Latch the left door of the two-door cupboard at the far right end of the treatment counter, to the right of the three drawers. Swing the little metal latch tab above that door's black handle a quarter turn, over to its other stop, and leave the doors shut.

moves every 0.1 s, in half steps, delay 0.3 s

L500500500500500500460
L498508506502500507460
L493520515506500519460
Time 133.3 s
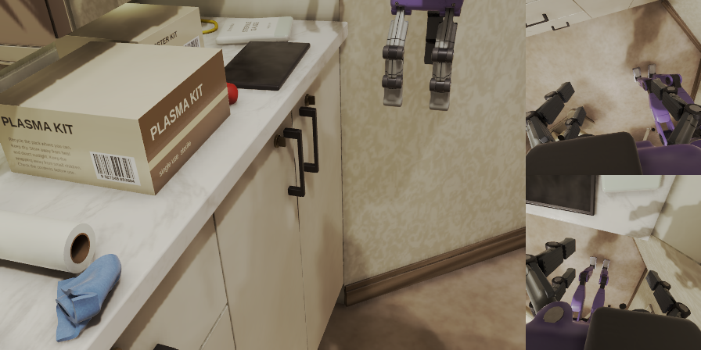C532 R537570547500600500537500593128e611523585 L546578423500600500537500593128e591515352

L488530523512500527500
L484538530515500532460
L479546537514500534460
L480550542513500536460
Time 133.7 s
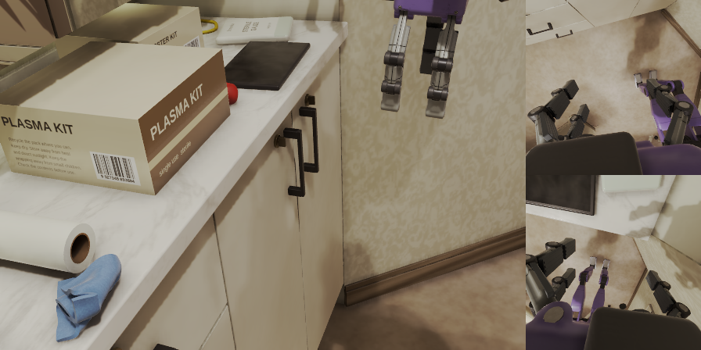C532 R537570547500600500537500593128e611523585 L545581425491600503537501593108e592519351

L479552544513500536460
L479552544516500535460
L477550545516500535460
L477550543516500535478
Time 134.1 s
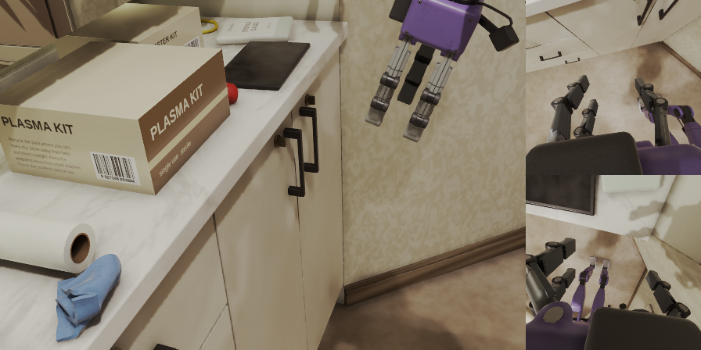C532 R537570547500600500537500593128e611523585 L540591433466593513537501593074e595531348

L477550545516500535500
L477550545513500536500
L475550544513500536500
L475550542516500535500
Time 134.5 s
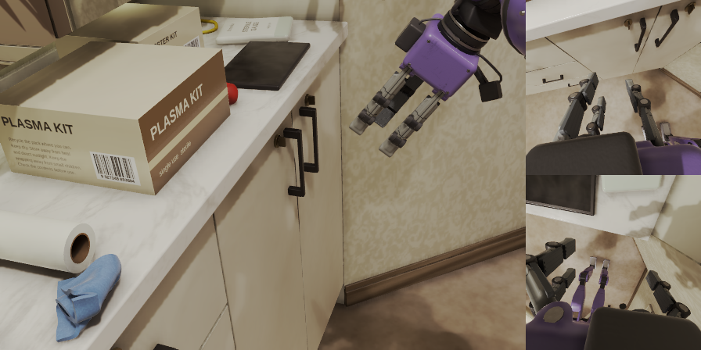C532 R537570547500600500537500593128e611523585 L535602443444579522537500593044e596547349

L475550542516500535500
L473548544513500536500
L468546544513500536500
L467544544513500536500
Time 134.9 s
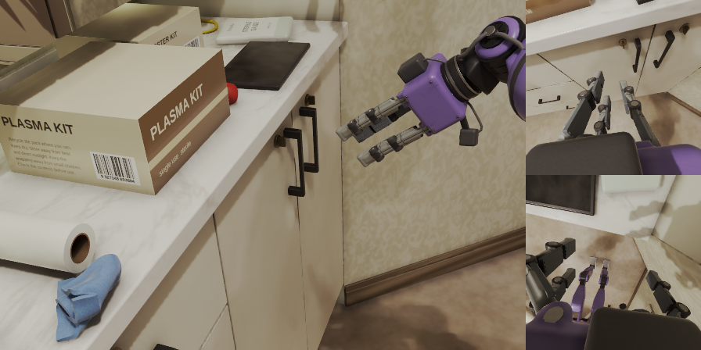C532 R537570547500600500537500593128e611523585 L530613452425559530537499593025e604572354

L465542541513500536500
L464536539514500534500
L463528534514500534500e562576588
L463518528512500533500e564572601
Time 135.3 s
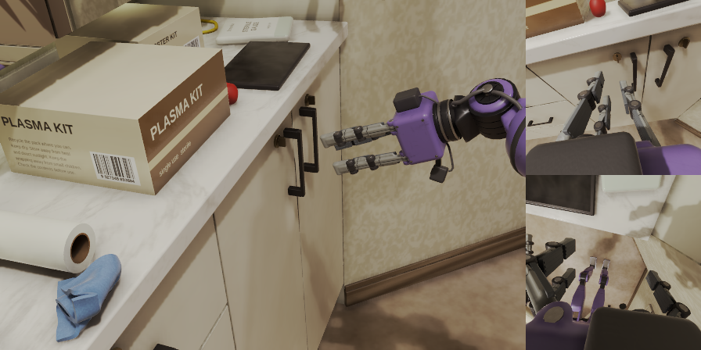C532 R537570547500600500537500593128e611523585 L522622462413534534537500593025e617595365

L468510521511500529500e564564605
L478508516508500520500e556548599
L489510509503502509500e536528569
L497508503501500504500e515510530
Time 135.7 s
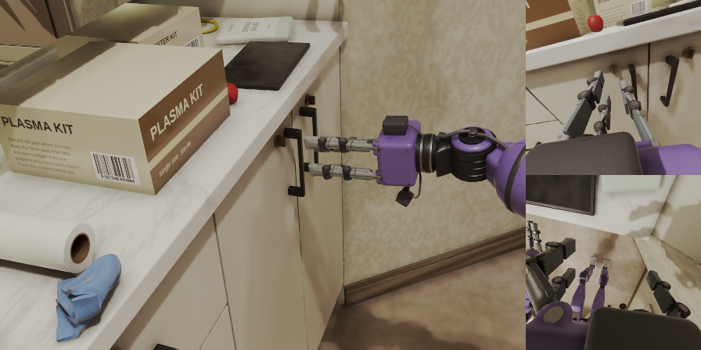C532 R537570547500600500537500593128e611523585 L514627468407508536537500593025e630612385

Le504502508
hold
hold
L492500504
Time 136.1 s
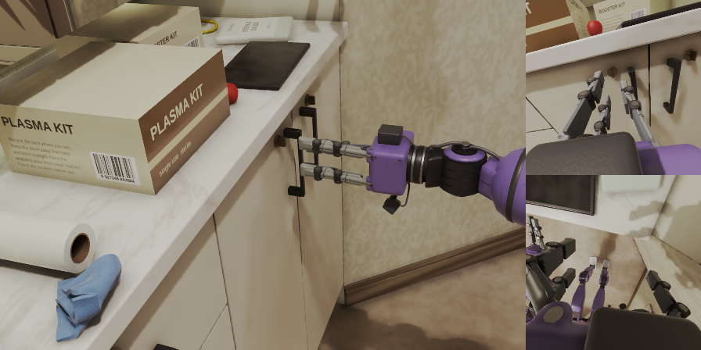C532 R537570547500600500537500593128e611523585 L512628470407500537537500593025e638619399

L481500506
L472500510
L468500513
L470500513
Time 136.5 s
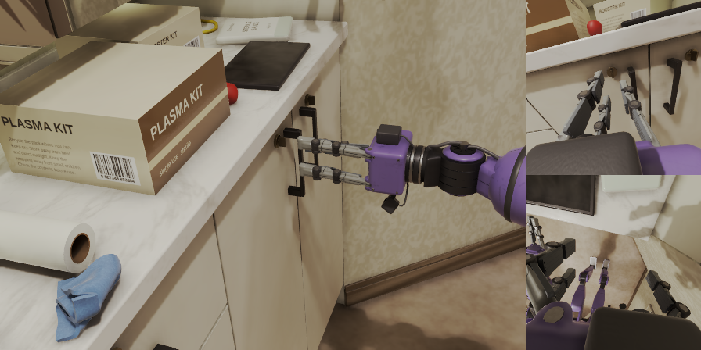C532 R537570547500600500537500593128e611523585 L511628470407500537537500593025e638619400

L473500510
L480500508
L485500506
L493502502
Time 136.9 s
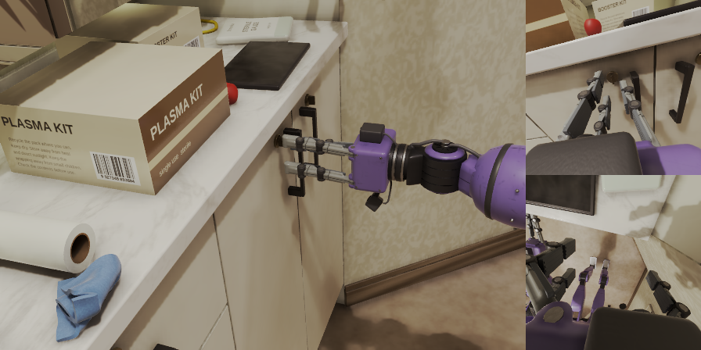C532 R537570547500600500537500593128e611523585 L504628473407500537537500593025e632620403

hold
L500500500
L500500500500500500483
hold
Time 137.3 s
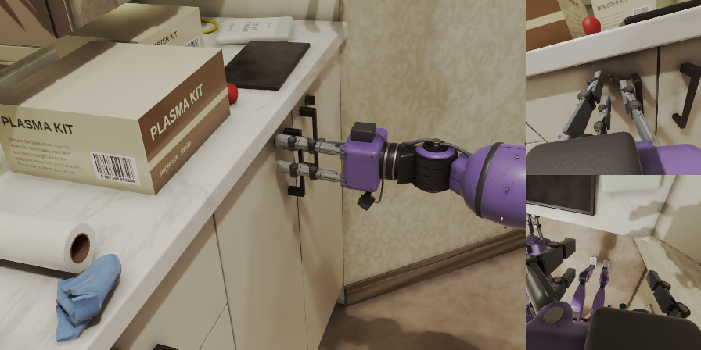C532 R537570547500600500537500593128e611523585 L502628474407500537537500593025e629620404

hold
hold
hold
hold
hold
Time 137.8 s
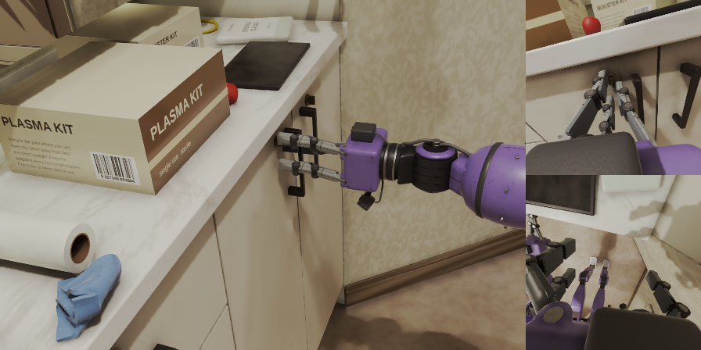C532 R537570547500600500537500593128e611523585 L502628474407500537537500593007e629620404

hold
L498500499485500506500
L497500497471500511500
L495500496464500513500
L495500496464500513500e478488472
L496498494464500513500
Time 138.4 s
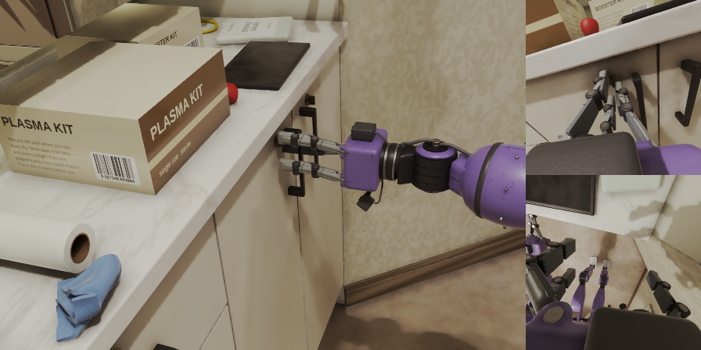C532 R537570547500600500537500593128e611523585 L501628474407500537537508593007e628619404

L497498495463500515500
L497498495465500516500
L497498495466500514500
L497496495464500513500
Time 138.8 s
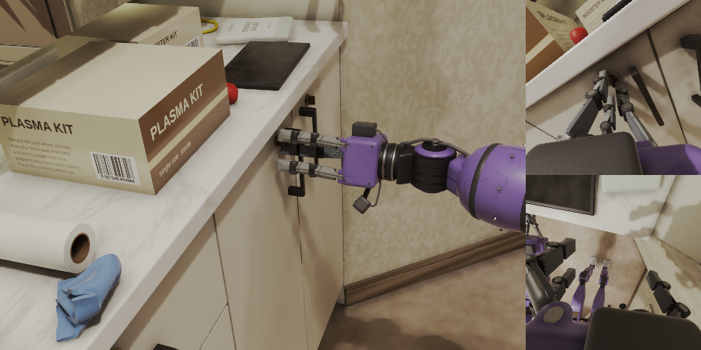C532 R537570547500600500537500593128e611523585 L501628473407500537535537586007e624617398

L497496495464500513500
L497496497465500516500
L497496497465500516500e480486483
L499496497466500514500
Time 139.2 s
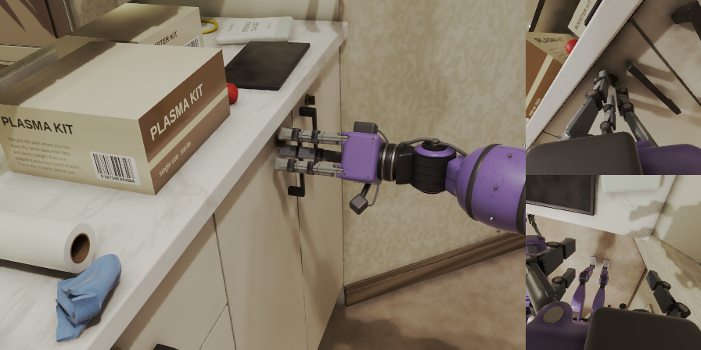C532 R537570547500600500537500593128e611523585 L500627472407500537529562573007e621615395

L499494497466500514500
L499494497464500513500
L499494497463500515500
L498494499465500516500
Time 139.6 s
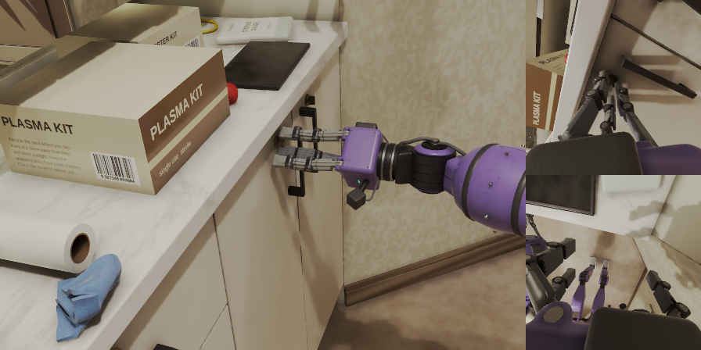C532 R537570547500600500537500593128e611523585 L500627472407500537522582553007e617612391

L498494499466500514500
L498494499466500514500
L500494500465500516500
L500496500465500516500e480486485
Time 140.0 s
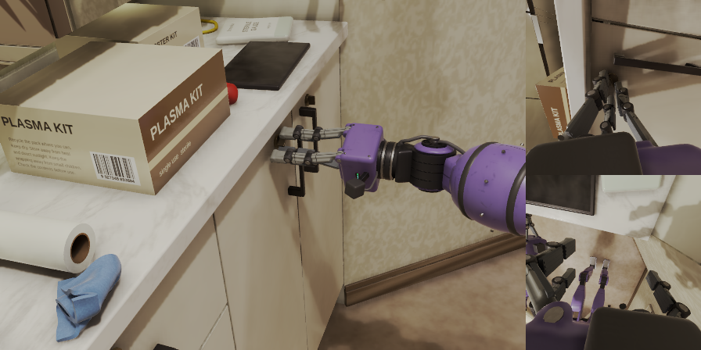C532 R537570547500600500537500593128e611523585 L500626471407500537512595529007e614610388

L500494500466500514500
L500494500466500514500
L500496500466502514500
L500496500471502511500
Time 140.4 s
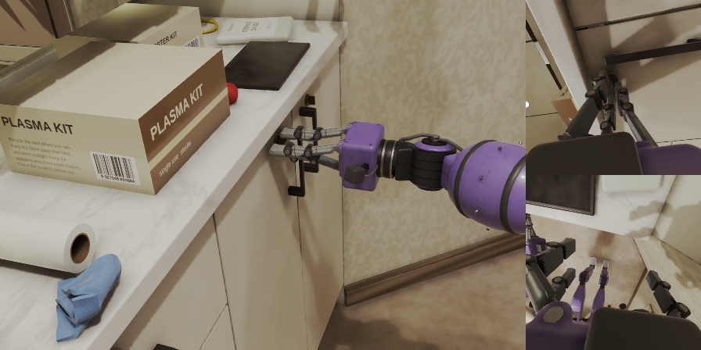C532 R537570547500600500537500593128e611523585 L500625471407500537501600502007e610607385

L500498500480500508500
hold
L500500500497500501500
hold
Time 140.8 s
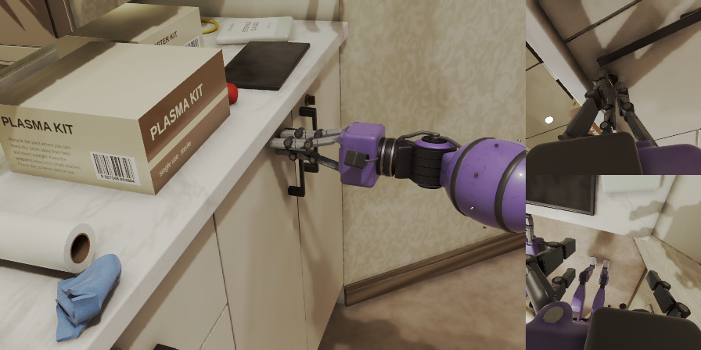C532 R537570547500600500537500593128e611523585 L500624471407500537492597479008e607604383

hold
L500500500500500500512
hold
hold
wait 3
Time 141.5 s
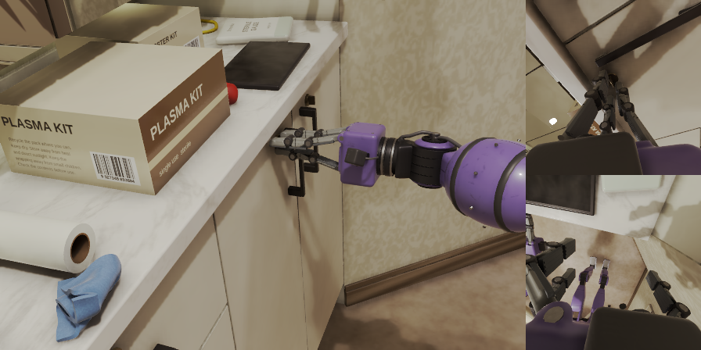C532 R537570547500600500537500593128e611523585 L500624471407500537491597477008e607604382

L503500499
L507500498
L514500496
L522500490
L537500483500500500540
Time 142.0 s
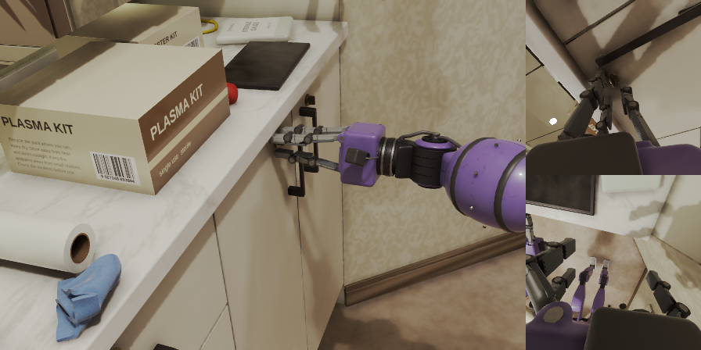C532 R537570547500600500537500593128e611523585 L500624471407500537491597477021e607604382

L556500478500500500540
L568500474500500500540e544490462
L570498473499500502540
L566500473499500502540
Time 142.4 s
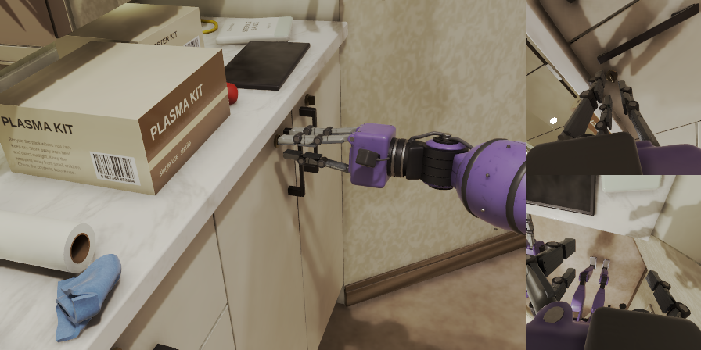C532 R537570547500600500537500593128e611523585 L505624469407500537491597477021e610604379

L561502476500500500540
L549500480500500500540
L532500487500500500540
L517500493502500501540
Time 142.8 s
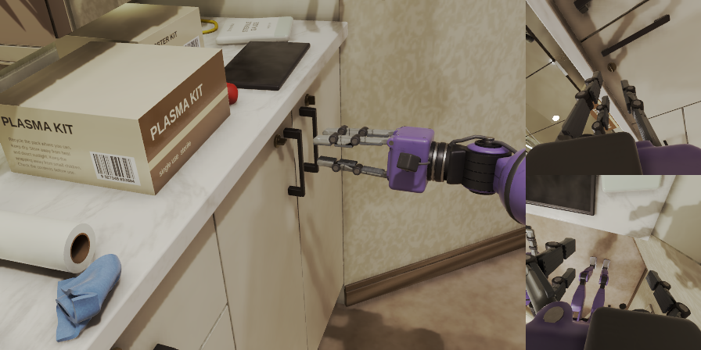C532 R537570547500600500537500593128e611523585 L520624463407500537491597476039e621602371

L505500497502500501540
L500500500499500502540
L500500500499500502528
L500500500500500500500
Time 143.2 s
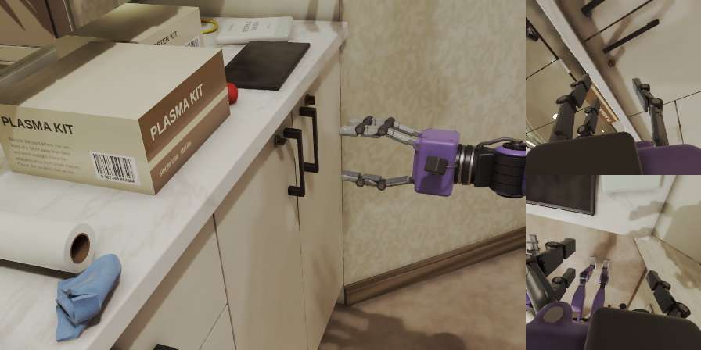C532 R537570547500600500537500593128e611523585 L528624460407500537491597477081e627600367

L500500500
hold
hold
hold
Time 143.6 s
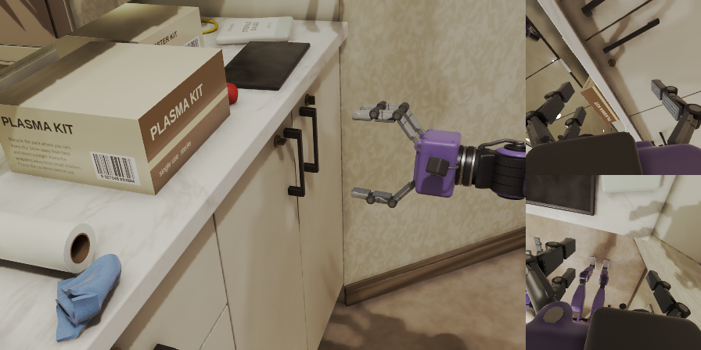C532 R537570547500600500537500593128e611523585 L528624460407500537490597477128e627600367

hold
hold
hold
hold
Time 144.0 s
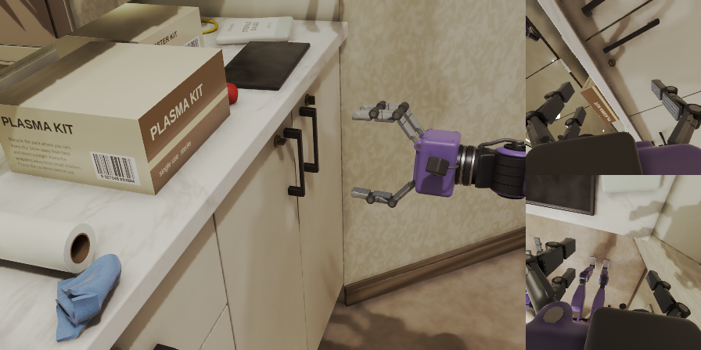C532 R537570547500600500537500593128e611523585 L528624460407500537491597477128e627600367

hold
hold
hold
hold
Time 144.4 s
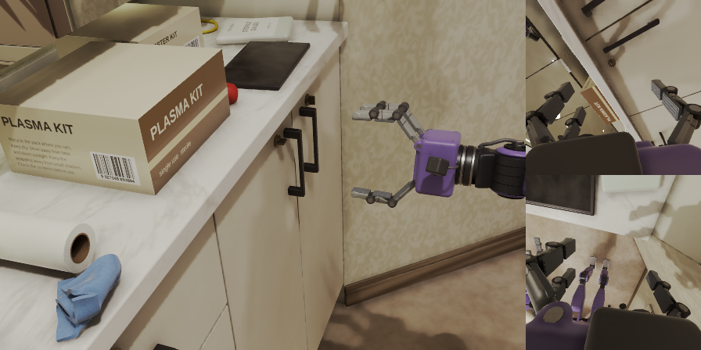C532 R537570547500600500537500593128e611523585 L528624460407500537491597477128e627600367

done
